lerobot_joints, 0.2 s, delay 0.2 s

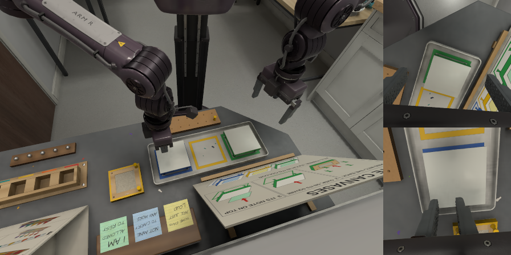R joints 87 25 -107 90 -71 -3 50, 481 -96 891, 0 0 -100, 97 25 0, 23. L joints 106 57 -116 122 -74 0 94, 391 228 970, 0 0 -100, 87 50 0, 110. Torso joints 792. Base. Camera 772 -25 1415, -56 3 -83, 2 100 2
{"right_j1.pos": 86.6, "right_j2.pos": 25.0, "right_j3.pos": -107.4, "right_j4.pos": 89.6, "right_j5.pos": -71.0, "right_j6.pos": -3.5, "right_j7.pos": 50.3, "right_grip.pos": 21, "left_j1.pos": 105.5, "left_j2.pos": 56.6, "left_j3.pos": -116.2, "left_j4.pos": 122.5, "left_j5.pos": -74.2, "left_j6.pos": -0.2, "left_j7.pos": 93.8, "left_grip.pos": 100, "t1.pos": 791.8, "forward.pos": 0.0, "left.pos": 0.0, "turn_left.pos": 0.0}

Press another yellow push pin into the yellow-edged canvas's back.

{"right_j1.pos": 85.1, "right_j2.pos": 21.1, "right_j3.pos": -106.8, "right_j4.pos": 102.2, "right_j5.pos": -72.8, "right_j6.pos": -8.5, "right_j7.pos": 66.1, "right_grip.pos": 21, "left_j1.pos": 105.8, "left_j2.pos": 56.6, "left_j3.pos": -116.1, "left_j4.pos": 122.5, "left_j5.pos": -74.4, "left_j6.pos": 0.1, "left_j7.pos": 93.9, "left_grip.pos": 100, "t1.pos": 789.7, "forward.pos": 0.0, "left.pos": 0.0, "turn_left.pos": 0.0}
